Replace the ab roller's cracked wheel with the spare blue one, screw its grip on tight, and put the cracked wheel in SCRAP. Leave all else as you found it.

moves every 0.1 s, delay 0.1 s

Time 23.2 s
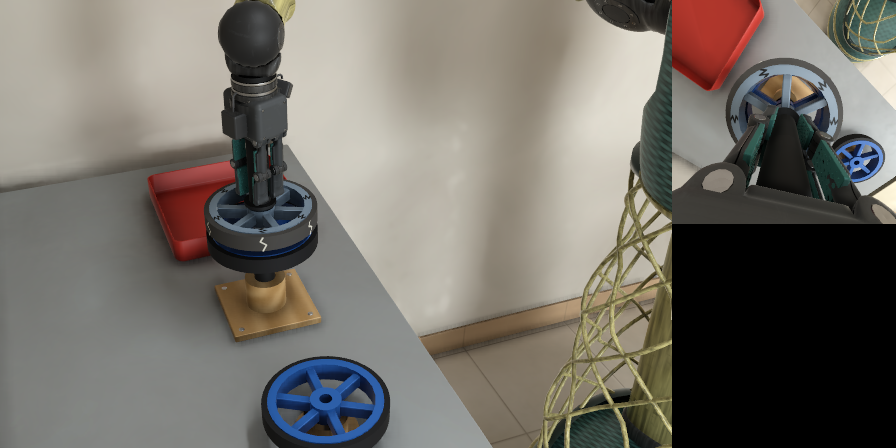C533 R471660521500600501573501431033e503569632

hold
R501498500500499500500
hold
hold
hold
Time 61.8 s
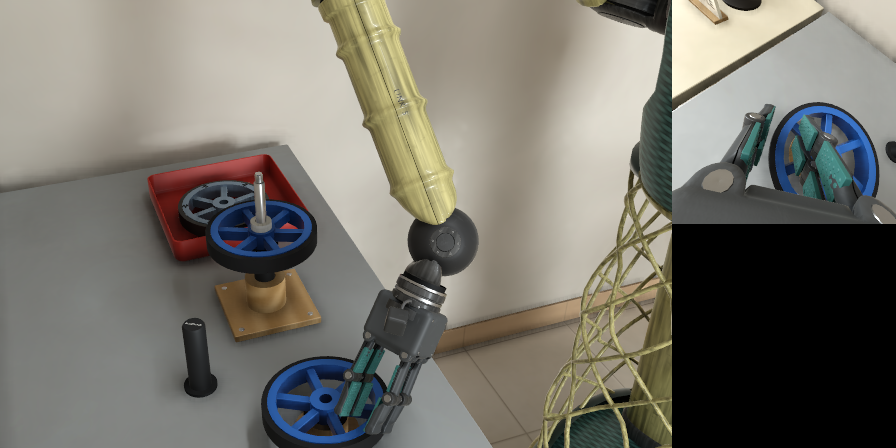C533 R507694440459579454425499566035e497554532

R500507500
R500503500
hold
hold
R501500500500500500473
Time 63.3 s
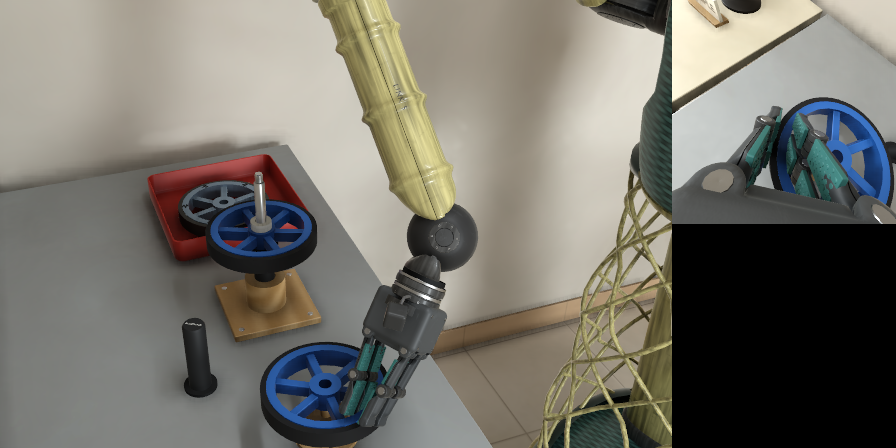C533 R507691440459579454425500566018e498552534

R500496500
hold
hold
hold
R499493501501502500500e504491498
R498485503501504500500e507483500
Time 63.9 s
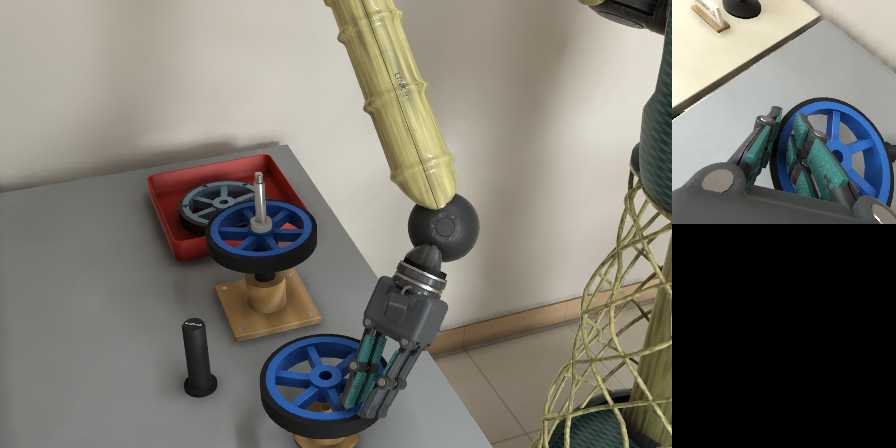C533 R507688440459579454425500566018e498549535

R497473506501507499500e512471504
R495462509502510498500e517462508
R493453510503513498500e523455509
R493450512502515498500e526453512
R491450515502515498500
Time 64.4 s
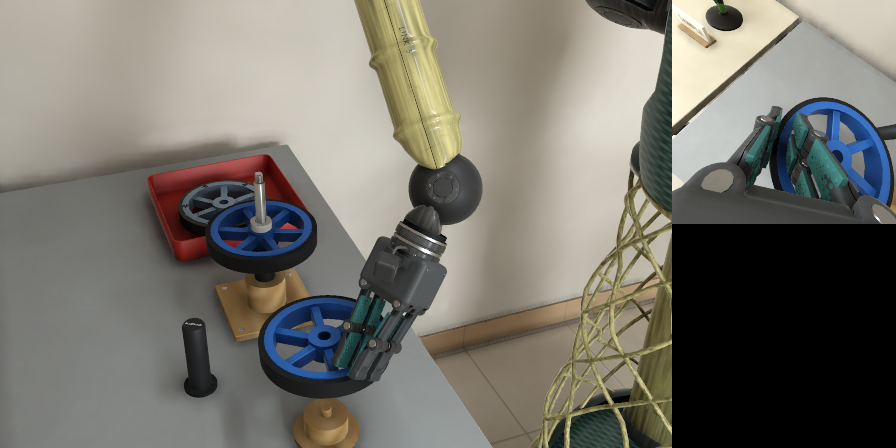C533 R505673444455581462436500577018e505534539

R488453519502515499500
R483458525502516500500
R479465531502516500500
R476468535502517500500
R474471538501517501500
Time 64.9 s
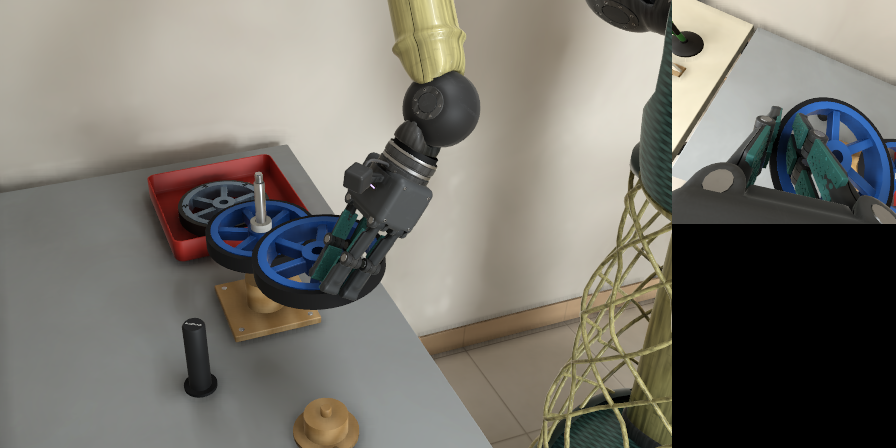C533 R499651454449583476457500590018e516515551

R474475539501516502500e507488532
R474481539501515502500
R474488540501514502500
R473494540501513503500
R473498541501513503500e498501523
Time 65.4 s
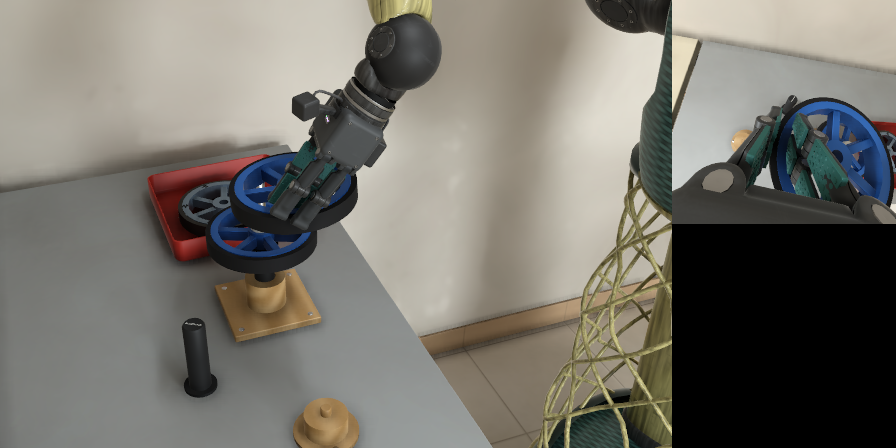C533 R484638476443582493487499599018e520509568

R474500540501513503500e496504522
R475502539500511503500
R478503535500509503500
R483505527501507503500
R488507518501505502500
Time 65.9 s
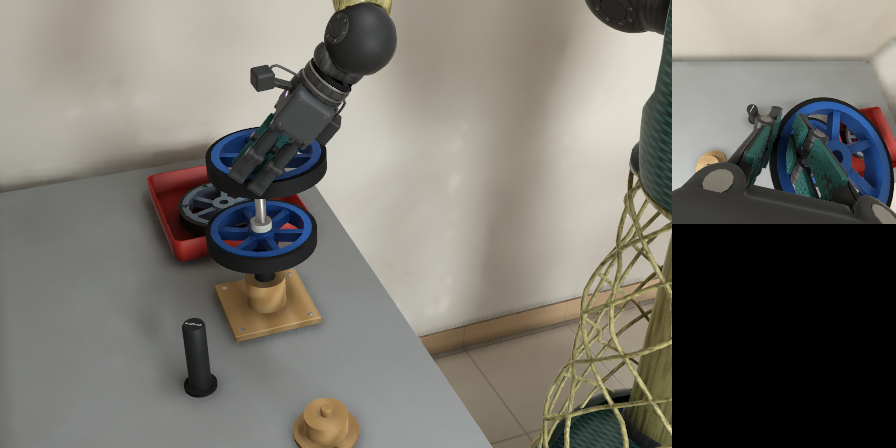C533 R471639496440580504506500600018e518511581

R493506510
R497504505
R500502503
hold
R501499499
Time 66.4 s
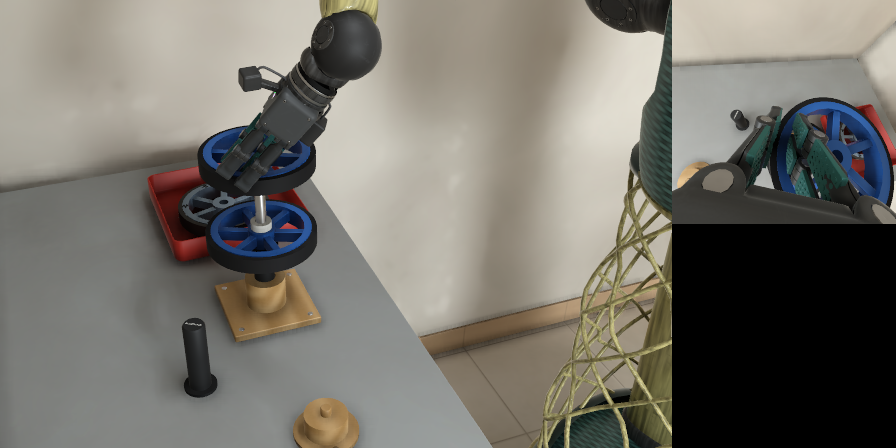C533 R466642503438578508512499599018e517512582

hold
hold
hold
R501500500
R501501499501500499500
R500503499
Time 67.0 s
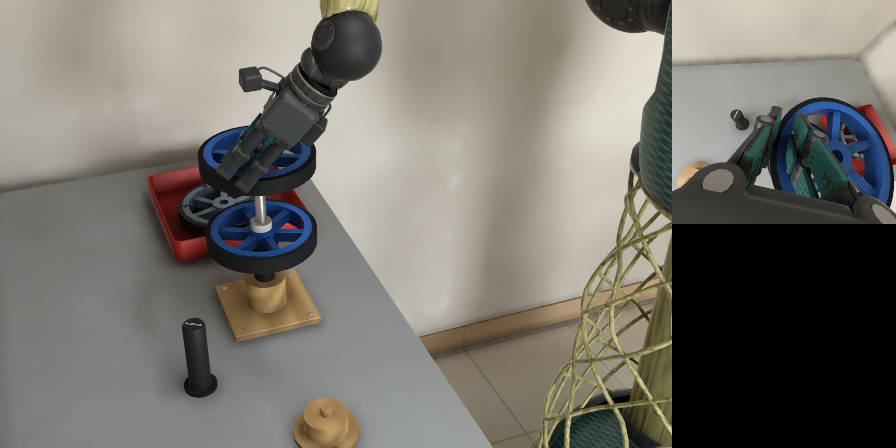C533 R466642503438578508512499599018e517512582

R500504499
R501504500
R501504500e496505501
R501504500e496505501
R500504500e497503499
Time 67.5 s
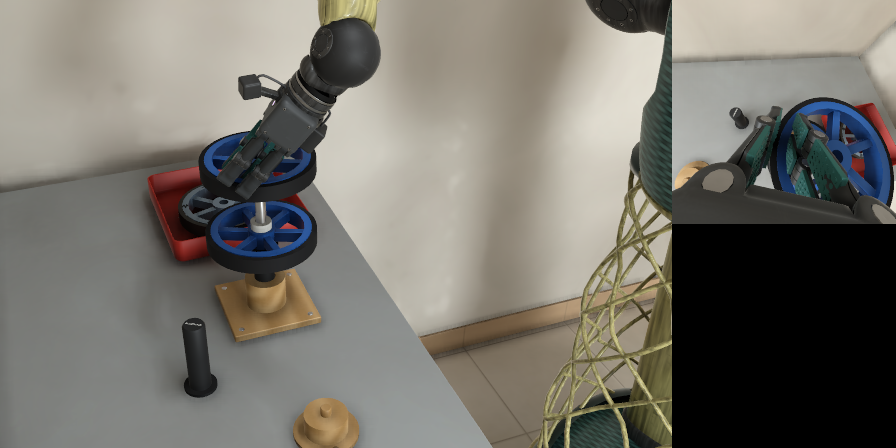C533 R466645503439579508512499599018e516514581

R500504500e498502497
R501505499e498502497
R501505500e498502497
R501504500e498502497
R501504500e498502498
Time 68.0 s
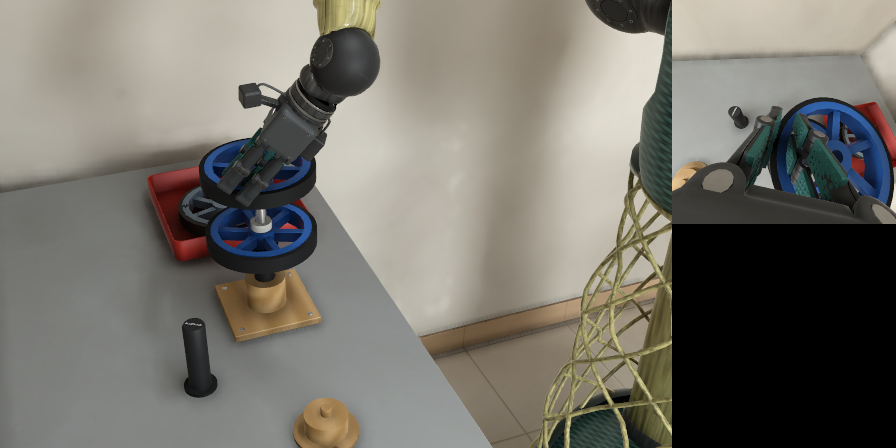C533 R466648503439579508512499599018e514515580

R501504500e498502497
R501503500e498501498
Re499500498
hold
hold
R501505499
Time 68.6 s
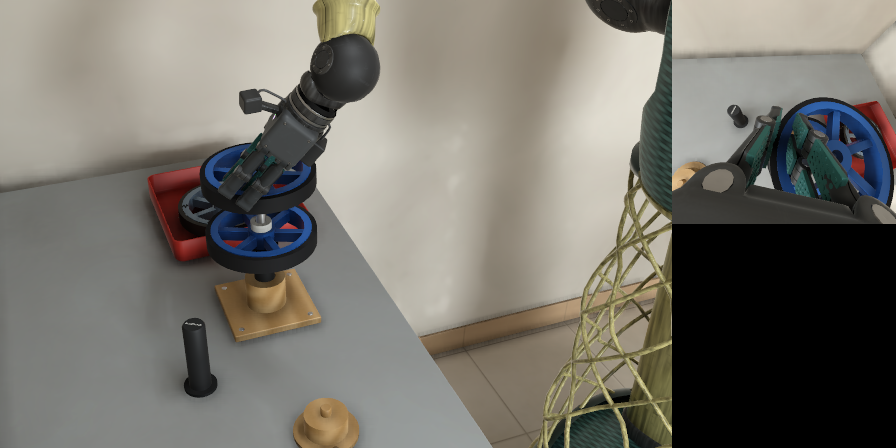C533 R466650503439579508512499599018e513516580

R500512499
R500521500
R500525500
R501526500
R501523499
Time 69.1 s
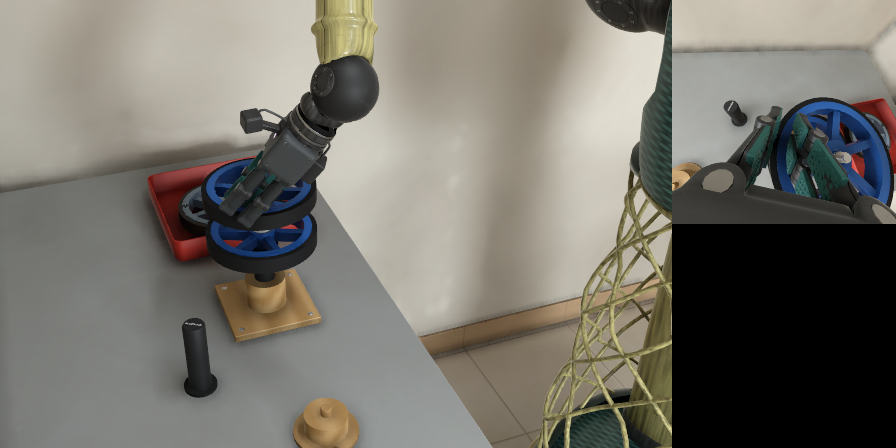C533 R466658503439579509512499599018e509521575

R501515499
R501508500
hold
R501500500500500500517
hold
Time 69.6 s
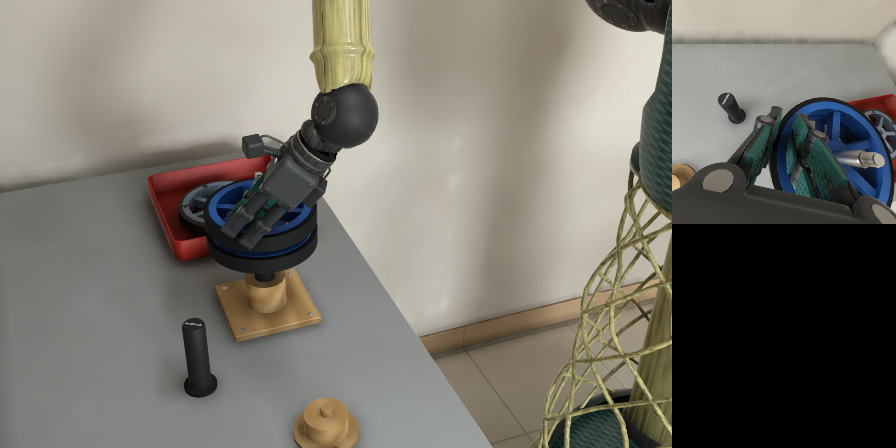C533 R466665503439579509512498599018e506525572

hold
hold
hold
hold
R500495500
R500488500
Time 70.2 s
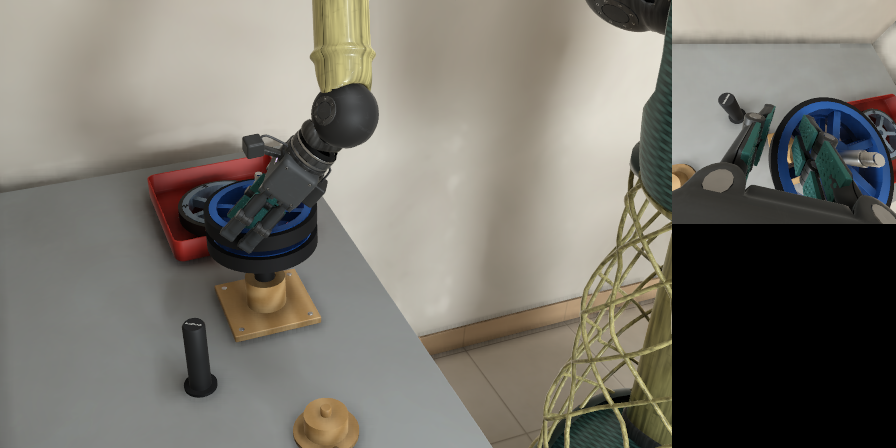C533 R466665503439579508512499599035e506525572

R500480498500499499500e508489511
R499474496502497497503e511486512
R494477490505493493500
R490484484506488489504
R487493478507484485500e509488485
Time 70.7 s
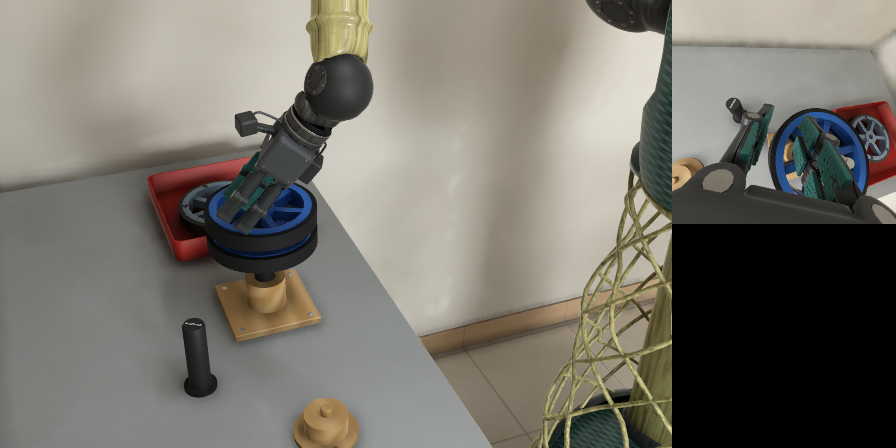C533 R465656501443581508507495600038e511519576

R486499477508482483503e503496482
R485501475507481483500e489514495
R484503475506479482500e478529508
R484509477504479483500e474537508
R486517479503480484500e473541504
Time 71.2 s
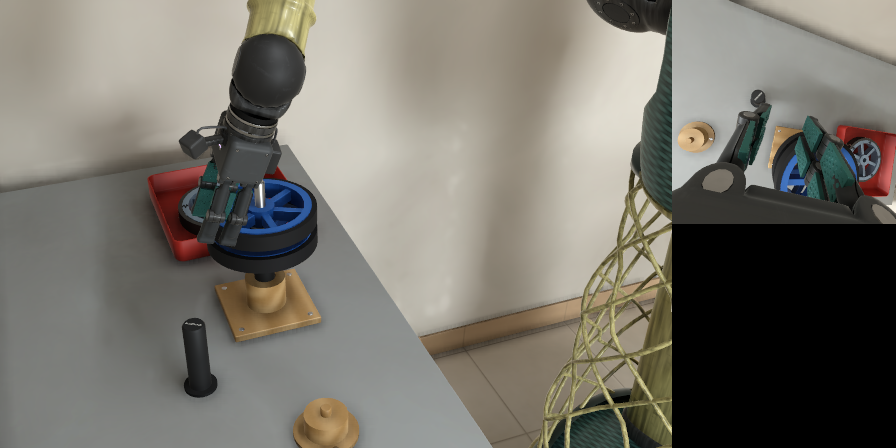C533 R458654490465593505475486596044e508523572

R489524481502481486500e475542499
R492532484501484488500e477542494
R493536488500486490500
R494536490499488491500
R495530492499490493500
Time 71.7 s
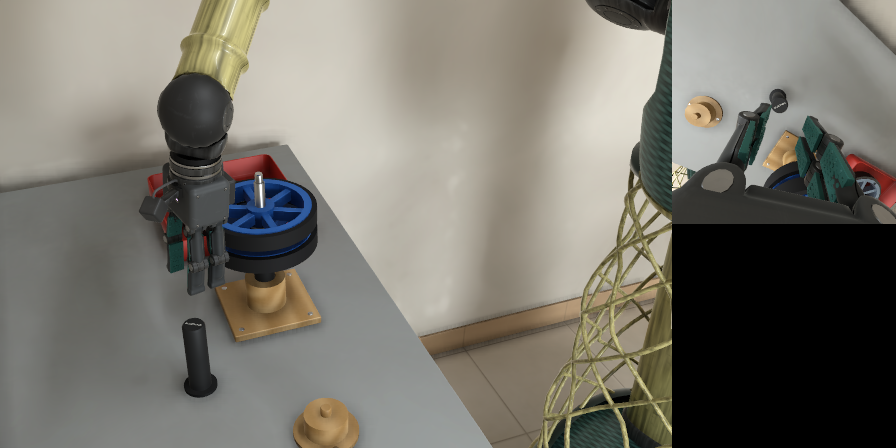C533 R451669479492600502440494579044e495545570

R498520495499493496500
R499510497499496498500
R501503499
hold
hold
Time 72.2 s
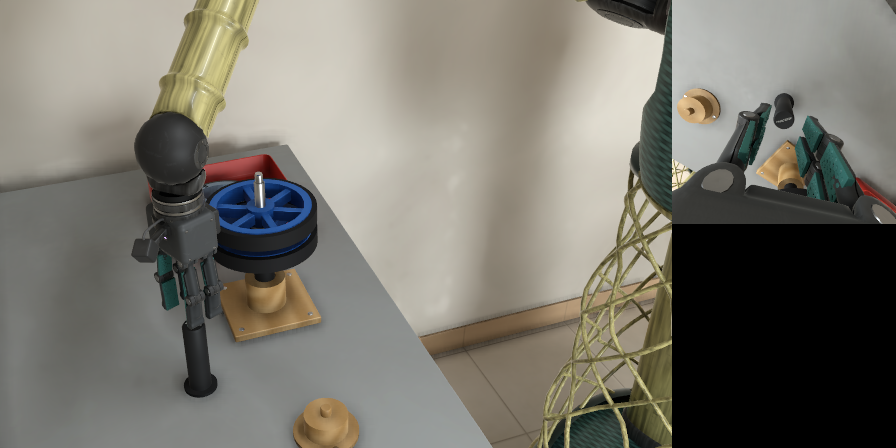C533 R449678477500600500431500572044e491554567

hold
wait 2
R500506499
R500515499e497509497
R500529499e494518493
R499540499e493523489
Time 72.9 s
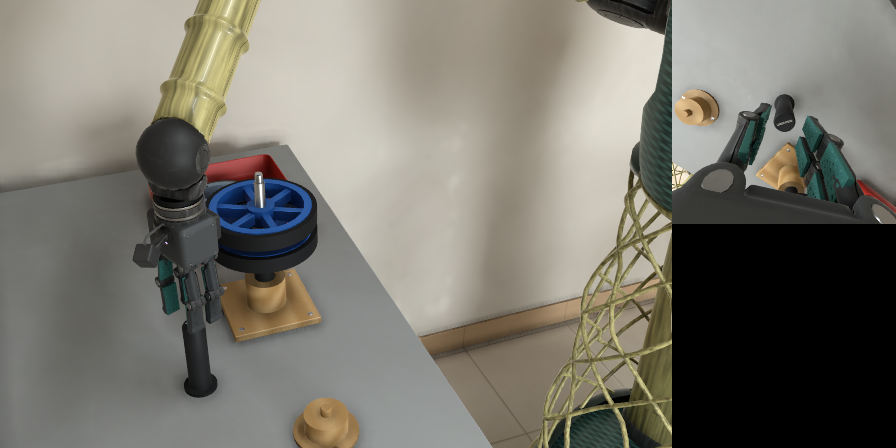C533 R449681476500600500431500572044e491556566

R500546499e493525485
R501547500e494525485
R501539500e496520488
R501530500e497517491
R500517500
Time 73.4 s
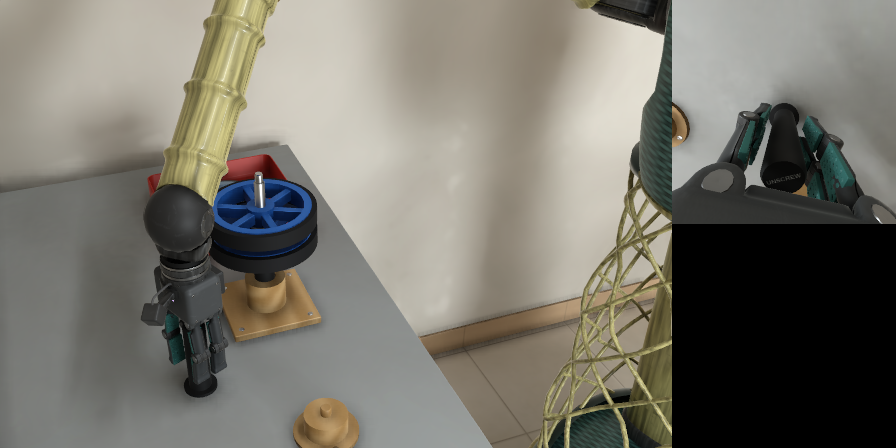C533 R449704476500600500431500572044e487569559

R501508500
hold
R501501500
R501501500500500500474
R501501500
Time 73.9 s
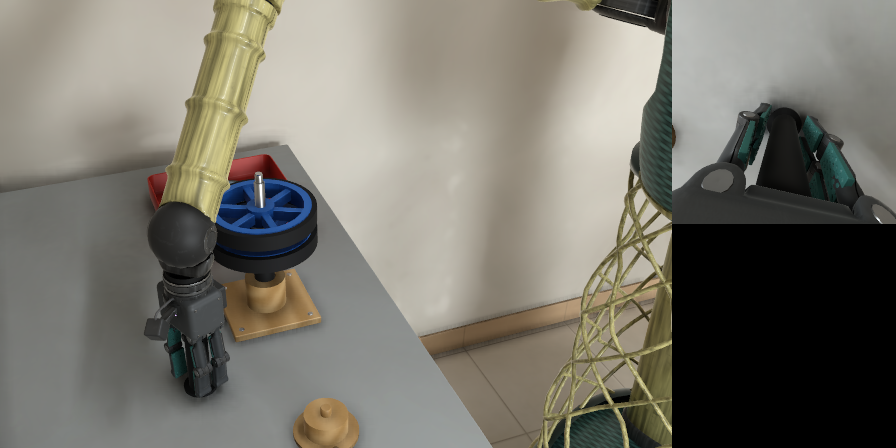C533 R449709476500600500431500572044e487571558

hold
hold
hold
R501497500
R501491500
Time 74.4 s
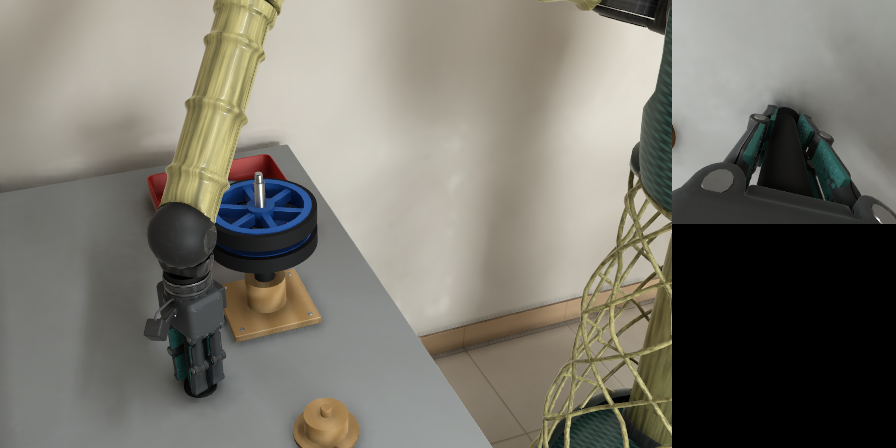C533 R449709476500600500431500572028e487571558

R500482500
R500477500
R500479499
R501486500e501494506
R501493500
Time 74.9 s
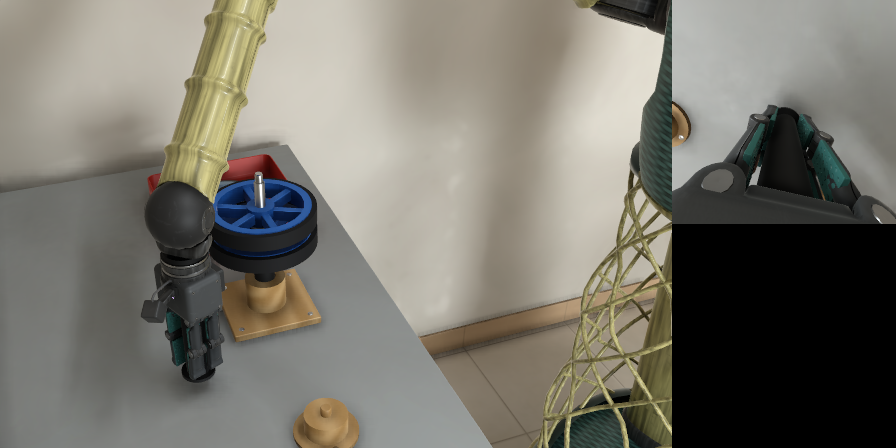C533 R449701476500600500431500572028e488566560

hold
hold
R500493499500496500500
R501485500500489500500
R501472502500480500500
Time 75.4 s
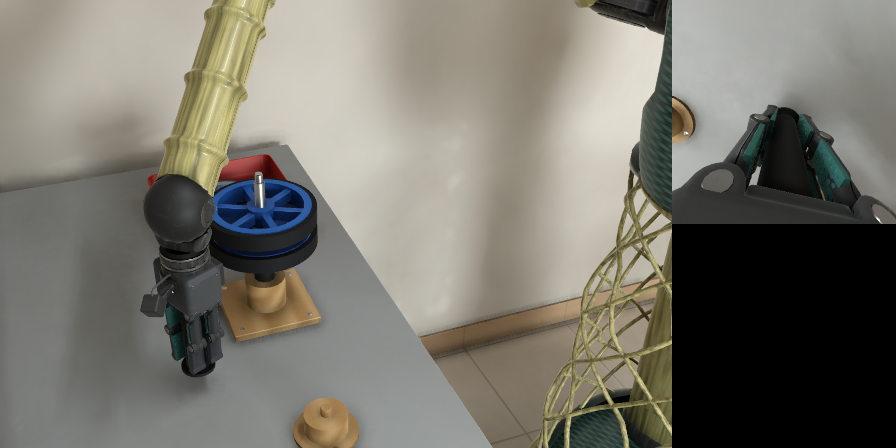C533 R449699476500600500429500571028e488565561

R501461503500472500500e503487522
R502451503500465500500e504485527
R502446503500460500500e505485528
R502444503500458500500e505486526
R503445504501458500500e505488525
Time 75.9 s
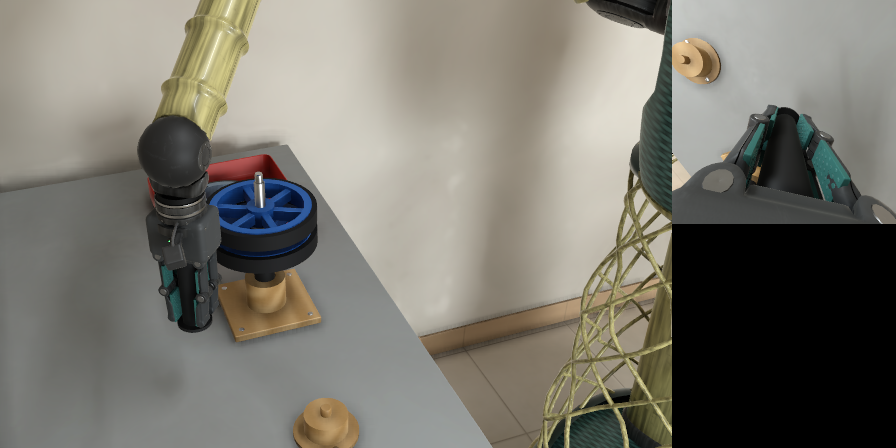C533 R450677478500600499403500523028e490558573

R504449508501458501500e506489526
R507455513500457500500e506492529
R510463521500458500500e506496535
R513469527501458500500e506500539
R515475532501458500500e507504542
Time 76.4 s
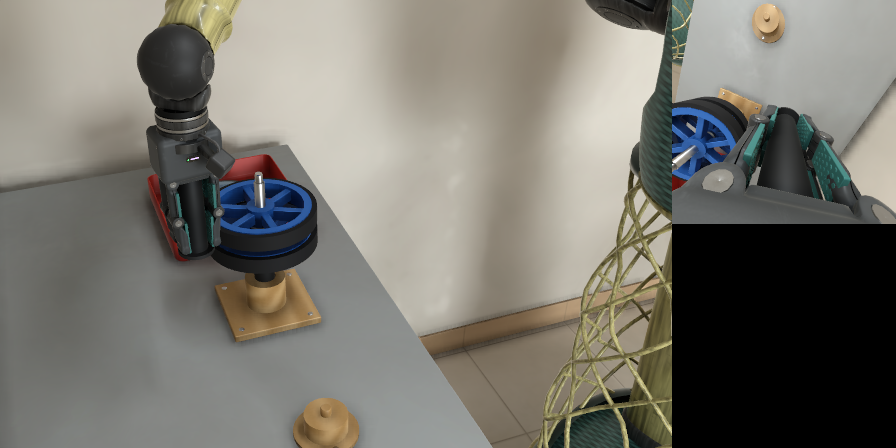C533 R453652484500600499415499447028e493553590

R516478534501459500500e508507543
R517482535501460500500
R517486534501462500500
R517493534501466499500
R517499535501468499500e509522540
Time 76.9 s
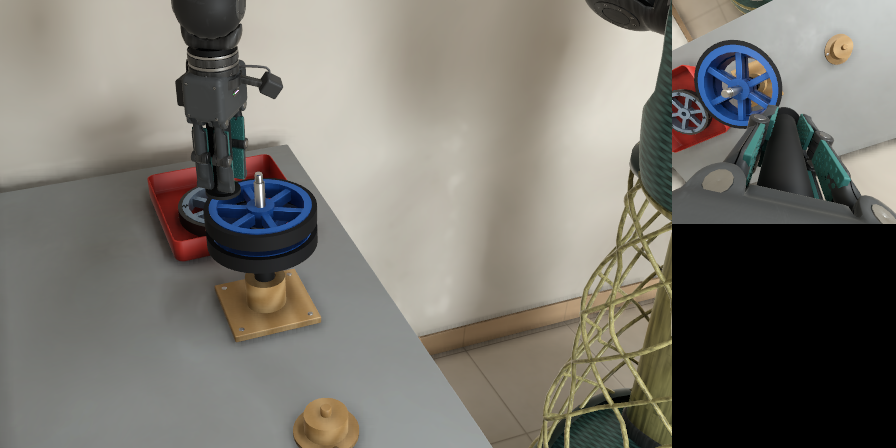C533 R461641502499600500475499403028e498557613

R516504534501472499500
R514506531500475500500
R512507524500482500500
R510508517501488500500
R506507510501494500500
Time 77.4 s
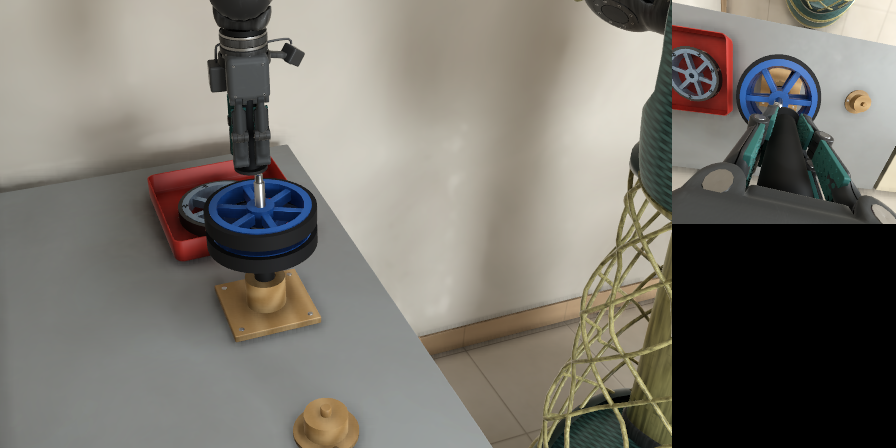C533 R469643518500600499523499403028e503569633

R503505505
hold
hold
hold
hold
hold
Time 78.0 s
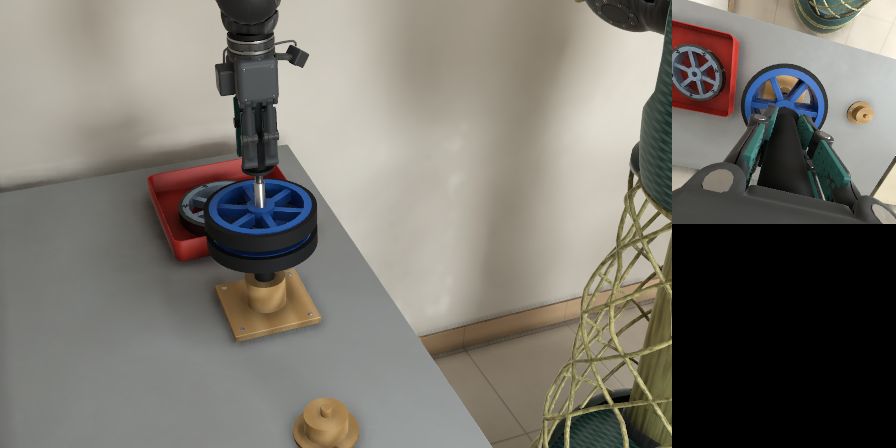C533 R470645522500600500528500404028e504571636

hold
hold
R501499499
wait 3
R501500499
R501501499
R501503499
R501504499
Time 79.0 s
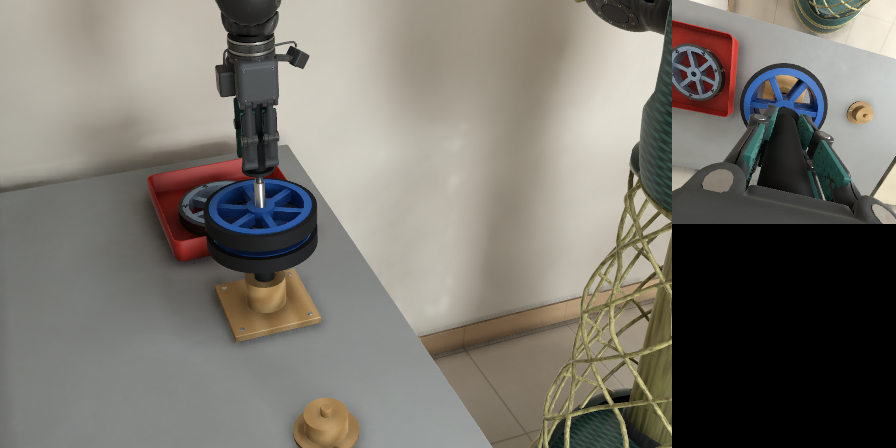C533 R470645521500600500528500404027e504571635

R501505500
R501504500
R501504500
R501504499
R501505499
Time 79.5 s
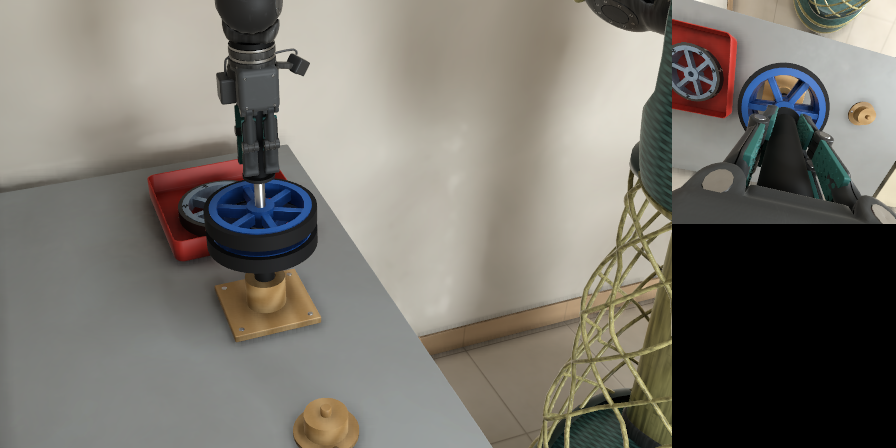C533 R471648521500600500528500404027e504571635

R501505500
R500504500
R500504500
R501503499
hold
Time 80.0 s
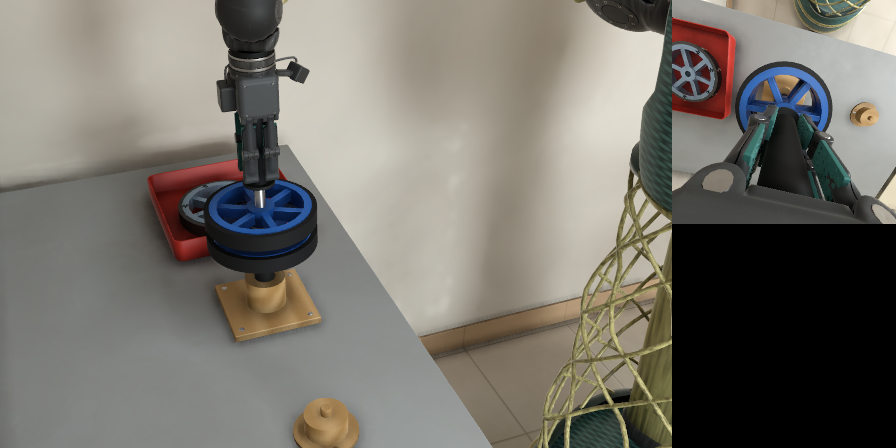C533 R470651521500600500528500404027e503572635

R501500500
hold
hold
hold
R501503499
R501508499
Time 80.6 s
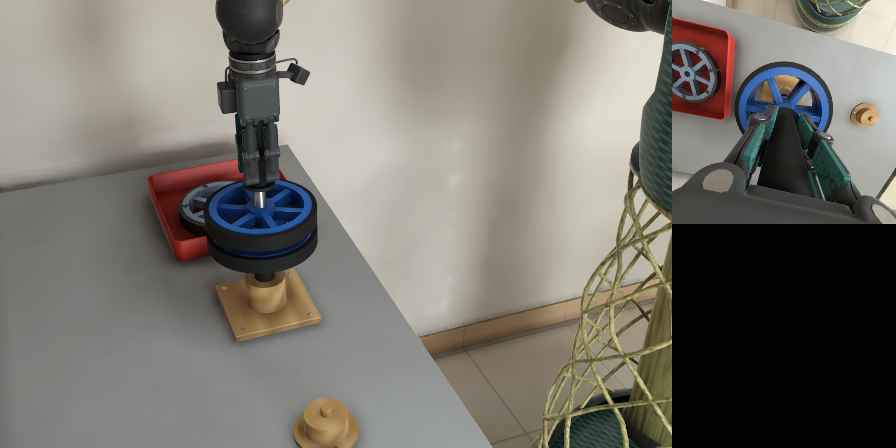C533 R471651521500600500528500404027e503572635

R501514500
R500517500
R500514499
R501510499500503500500e498506499
R501505499500520500500
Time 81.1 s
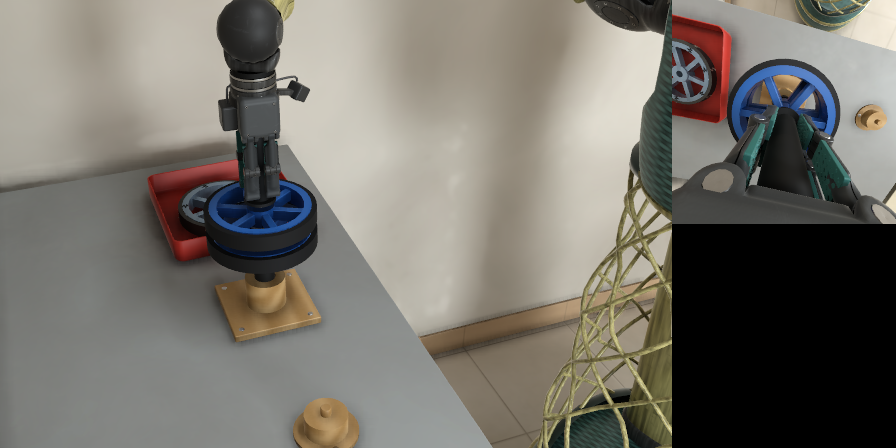C533 R470659521500600500528500404028e502573633

R501505500499540500500
R500506500499550500500
R500505500500551500500e500499500
R500505500500551500500e499501498
R501505500499551500500e500501500
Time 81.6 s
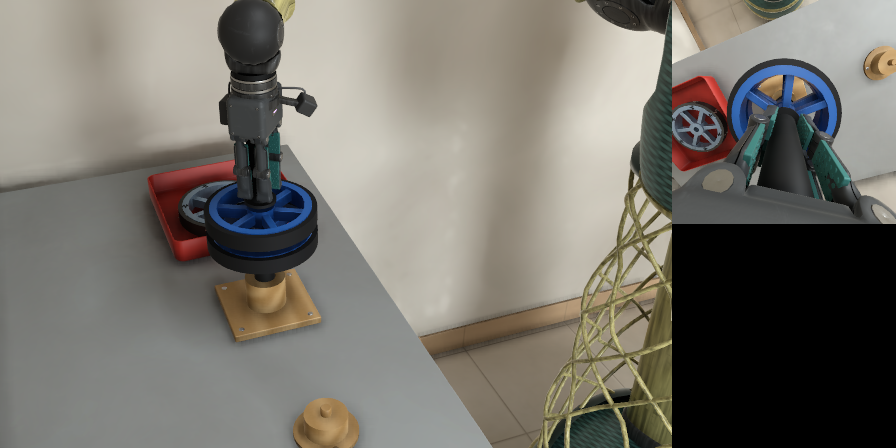C533 R471659521500600501463501407028e502572633

R501505500499552500500e500500499
R501505500499552499500e500499498
R500505499499551499500e500500499
R501505499499551499500
R501505500499551500500
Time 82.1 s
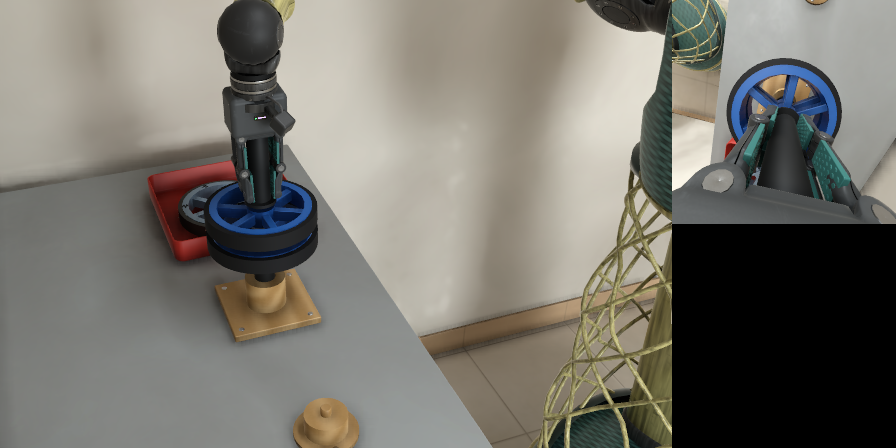C533 R470659521500600501403500476027e502571633

R501505500499551500500e500501500
R501505500499552499500e500502501
R500505500499552499500e500501501
R501505500499551499500e500501500
R501505500499551499500
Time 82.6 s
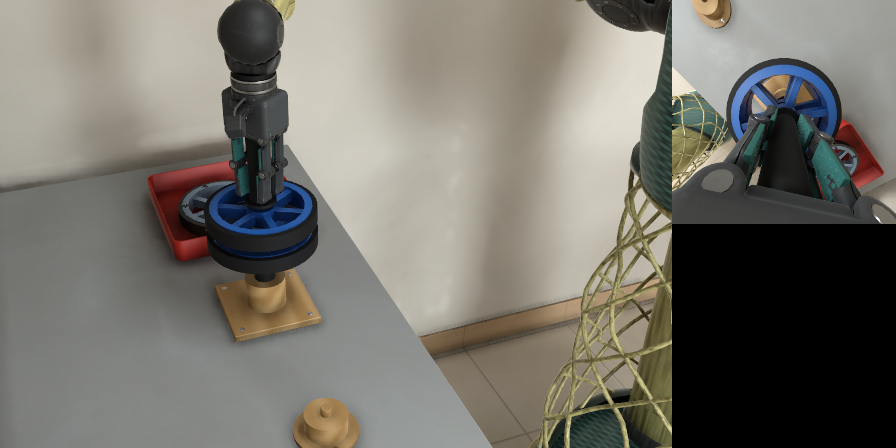C533 R471659521500600500423500564027e503570632

R501505499499552500500
R501505499499552499500e500500500
R501505499499551499500e500502501
R501505500498551500500e501501502
R501505500498551500500e501499501
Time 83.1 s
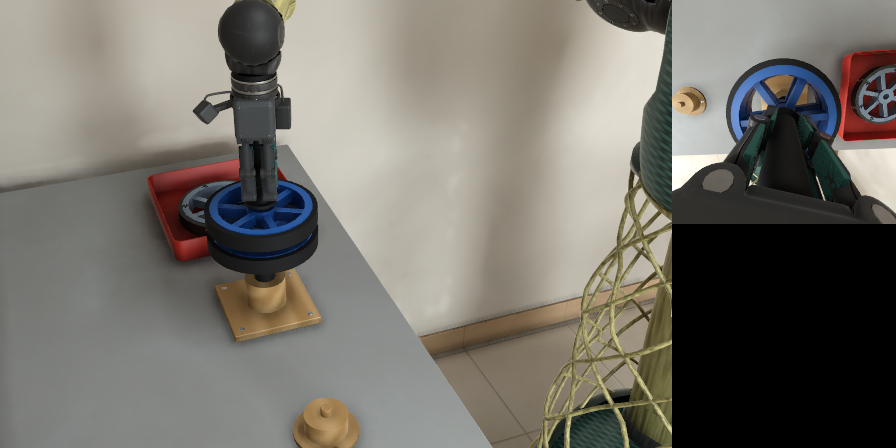C533 R471659521500600501508499600027e503568632

R500505499499551499500
R500505499499547499512e500500500
R500501499499530500500
R501498500499512500500
R501497500
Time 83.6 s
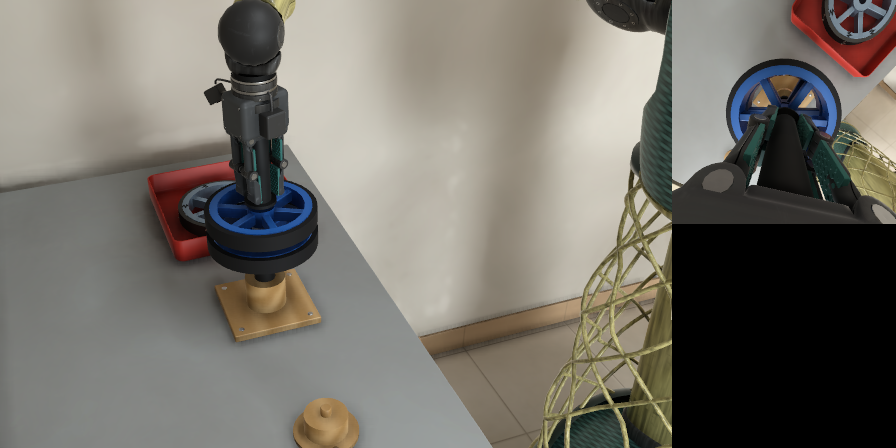C533 R471659521500600501576500565027e503566631

R501497499
hold
hold
hold
hold
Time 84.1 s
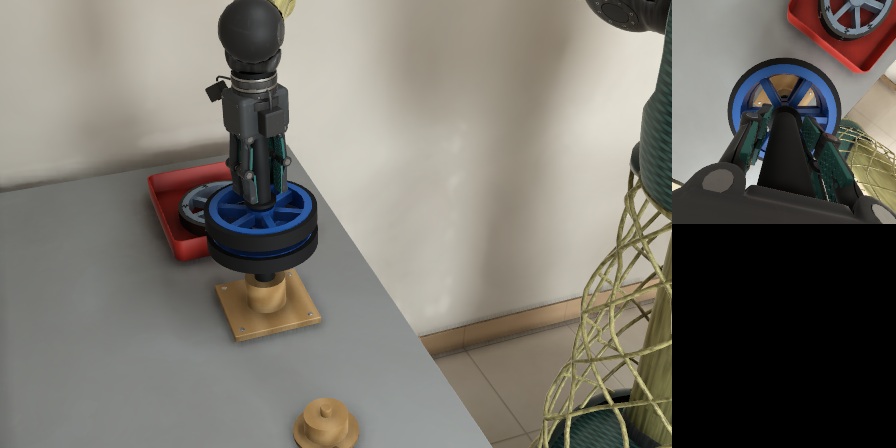C533 R471658521500600500579500561040e503566632

hold
R501499500500479500500
R501499500500458500500e500505503
R500500500500449500500
R500500500500449500500
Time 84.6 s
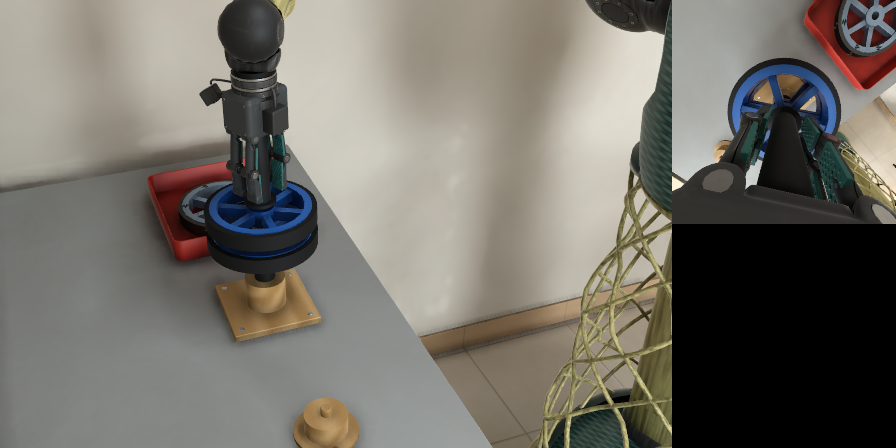C533 R471658521500600500557500582040e503567632

R501500499500449500500e499505500
R501499499500450500500
R501500500500449501500
R500499500500449501500e500504502
R501500500500449500500
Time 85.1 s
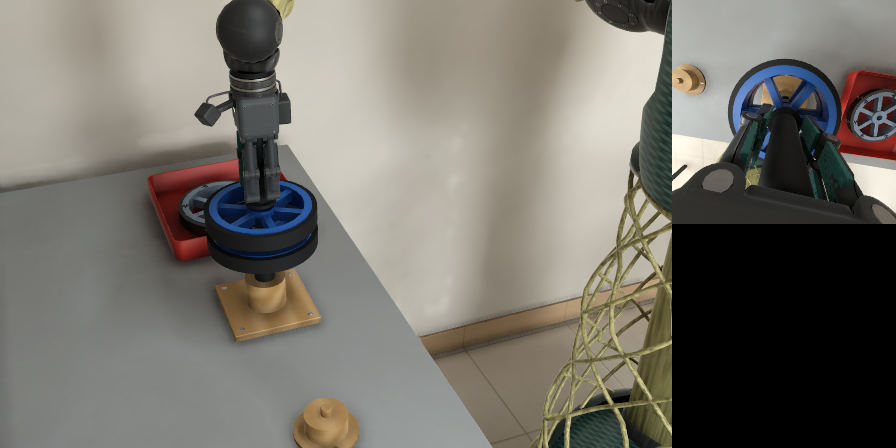C533 R471658521500600500467501594040e503569633

R501500499500450500500
R501500499500450500500e499503500
R501499499500450500500
R500499500500450501500
R500499500500449501500e500504501
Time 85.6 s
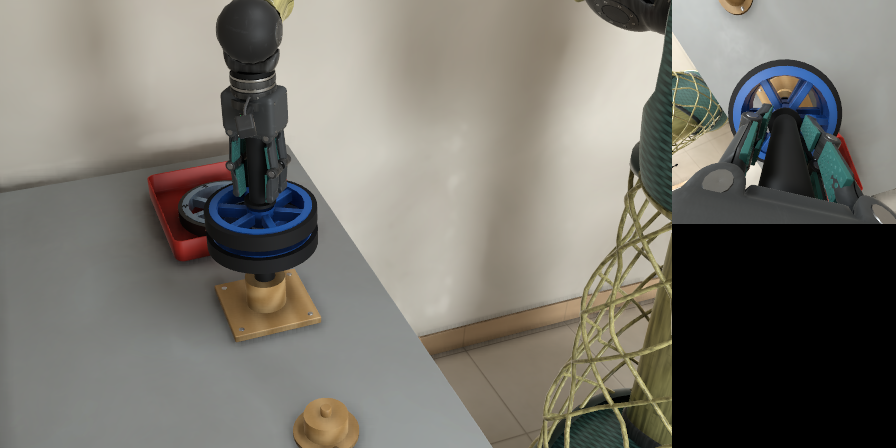C533 R471658521501600500404501529040e503571633

R501500500501449500500
R501500500501450500500
R501499499500449501500e500503502
R501499499500450500500
R500500500500450500500
